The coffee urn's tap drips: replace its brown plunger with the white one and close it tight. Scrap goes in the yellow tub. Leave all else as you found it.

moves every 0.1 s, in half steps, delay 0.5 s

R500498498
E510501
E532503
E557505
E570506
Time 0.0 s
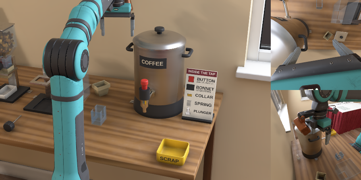C527 R479657675500600500400500510110

E560506
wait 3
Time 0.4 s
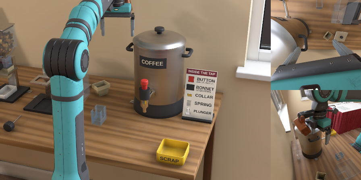C527 R479657675500600500400500510110

hold
hold
hold
hold
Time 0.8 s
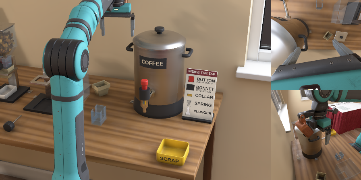C527 R479657675500600500400500510110

R498484498500500500460
R500468496500500500460
R501446490502502500460
R506434477504504498470
R513436452510510497500
R520450427513516495500
R528476402519522494500
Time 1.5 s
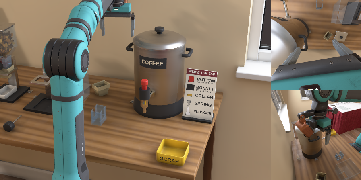C527 R479656675500600500400500510102

R534498388523526490500
R536512379524528489500
R539514376524528490500
R540516377524528491500
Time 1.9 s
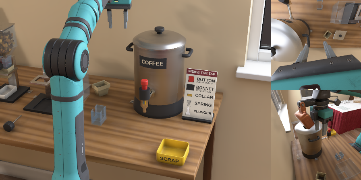C527 R480646672501600502401501512050

R539516377524528490500
R538516376524528489500
R538518377524528490500
R535532385522526489500
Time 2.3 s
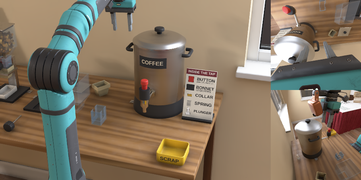C527 R486645653507599515404502527050

R531550399519522492500
R524568427512516493500
R516576454508510495500
R509568477
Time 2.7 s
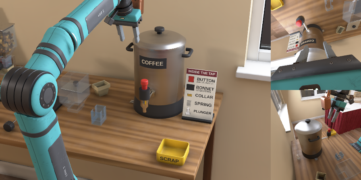C527 R494648632516595528410502544050

R503550490502502499500
R502526496
hold
hold
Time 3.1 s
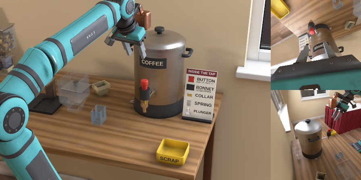C527 R499656613525590536417500556050

R500498500
hold
hold
hold
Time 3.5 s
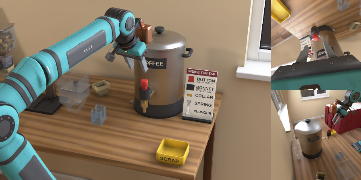C527 R500666610527589537419500558050

hold
R500496497
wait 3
R505510504500500500494
R510524510
R517550520
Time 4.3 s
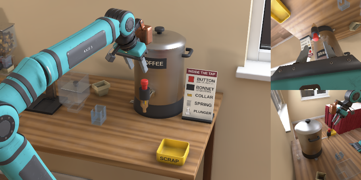C527 R500666611527589537419500558050

R521568529
R522572531
R521564527
R517548520
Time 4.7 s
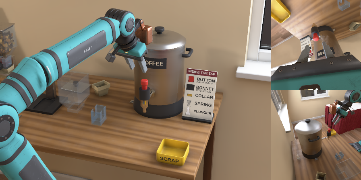C527 R501667611527589537419500558044

R512536513
R506520508500502500500
hold
hold
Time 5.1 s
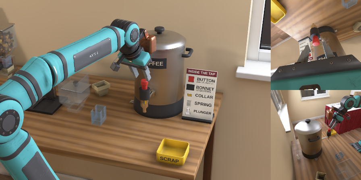C527 R504679616526589537419500558044

hold
R500498497500500500460
R500498497500500500460
R500498497500500500460
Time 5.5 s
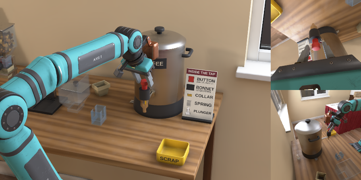C527 R506685619527589537419500559044

R500498497500500500473
hold
hold
hold
hold
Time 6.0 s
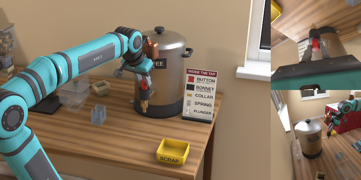C527 R506685619527589537419500559026

R500490497
R500478497
R500462497
R499454498
R492456499
R480466500
R460494502
R441524504500498500500
R426556504
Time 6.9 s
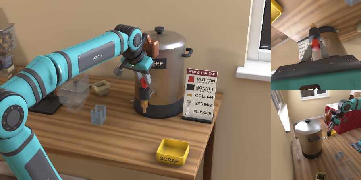C527 R506682619527589537419500559026

R422576505
R434598503
R450612502
R471620501
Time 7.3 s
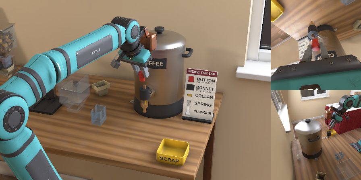C527 R503676619527589537419500559026

R487622499
R497624500
R499622498
R499608498
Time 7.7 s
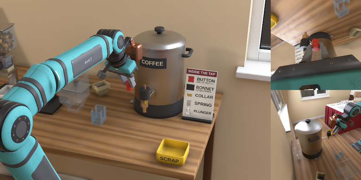C527 R490689620527589537419501558026

R500588497
R500562497
R500540497
R499518498
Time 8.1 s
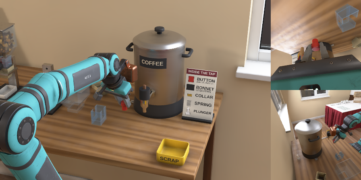C527 R487711620526589537419500558026

hold
hold
R500498500500500500500
hold
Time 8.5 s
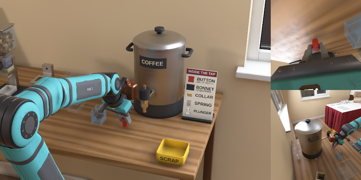C527 R487729620526589537419500558026

hold
hold
R500498497500500500518
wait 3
R500498500
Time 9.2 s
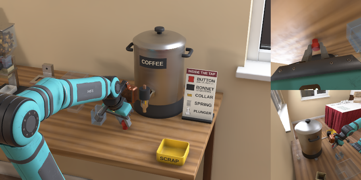C527 R487731620527589537419500558026

R500490500
R499480498
R499452498
R499424498
R504396499501508504500
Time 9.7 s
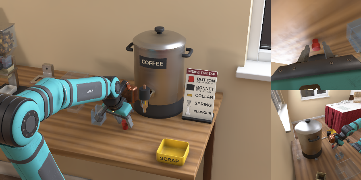C527 R487731620527589537419500558044

R509384499500522507500
R518386497502548513500
R526396494502572519510
R533414494503590524500
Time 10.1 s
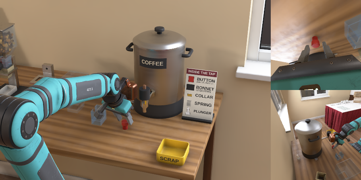C527 R486726620527589537419500558044

R535432493502598525500
R535444493503602525500
R534450492503602525500
R532452493504602528500
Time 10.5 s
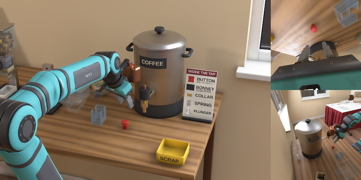C527 R488706620528590533431495572044

R532454494502602526500
R530454495503602528500
R529456494503600526500
R529462496504600527500
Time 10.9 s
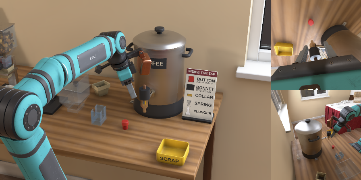C527 R494693619528594517485486598054

R527474497503598527500
R523506498502586523500
R520536498501568518500
R511562497500542512500
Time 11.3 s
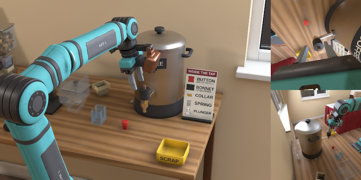C527 R500685618518598505548487587054

R505572498
R499566497
R499548497500500500500
R498526499
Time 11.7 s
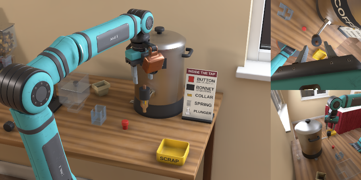C527 R505683618504600500589496545054

R499510497
hold
hold
hold
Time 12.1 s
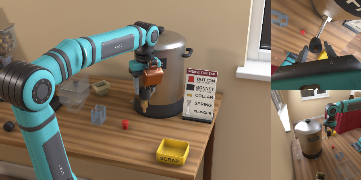C527 R506695618500600500594500533054

R498498499
R498498499500502500460
R498498499500502500460
R498498499500502500460
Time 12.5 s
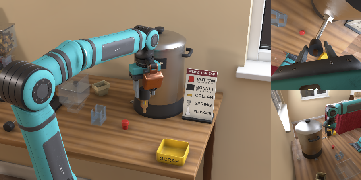C527 R506697617500600500594500533054

R500498500500502500490
R500498500500494500490
R500498500500454500490
R501498498500410500500
R498498499500376500500
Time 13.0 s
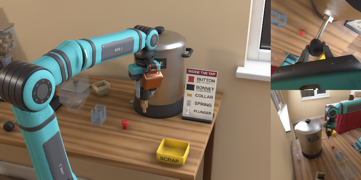C527 R505697618500600500594500533042

R498498499500366500500
R499498499500364500500
R499498498500366500500
R499498498500366500500
R500498498500374500500
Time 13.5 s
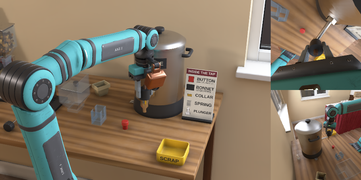C527 R505697618500600500584500554041

R498498498500412500500
R499498498500464500510
R499498497500534500500
R499500497500588500500
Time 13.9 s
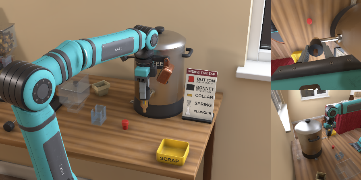C527 R506697618500600500517500599041

R499500497500622500500
R498498498500632500500
R500498498500634500500
R500498500500634500500
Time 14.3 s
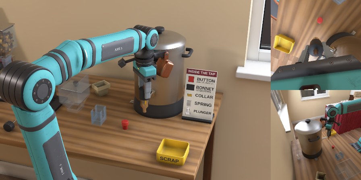C527 R506697618500600500460500592042

R500498500500634500500
R499498498500628500500
R499498499500588500500
R499498497500536500460
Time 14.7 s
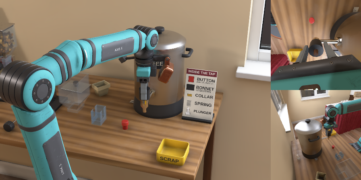C527 R505698618500600500522500598051

R499498497500466500460
R499498497500410500460
R499498497500376500490
R499498497500366500490
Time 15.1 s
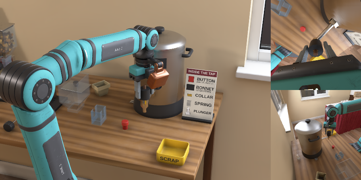C527 R506698618500600500581500558051

R499498499500366500490
R499498498500366500500
R499498498500366500500
R500498498500374500500
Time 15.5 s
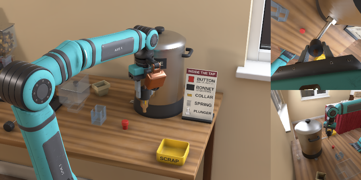C527 R505698618500600500584500554042

R500498498500412500500
R500498498500464500510
R499498497500534500509
R499498497500590500500
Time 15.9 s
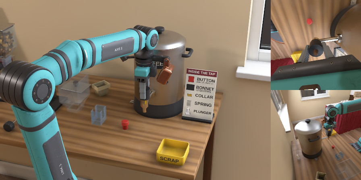C527 R505697618500600500516500599042

R499498497500622500500
R500498498500632500500
R500498500500634500500
R498498498500634500500
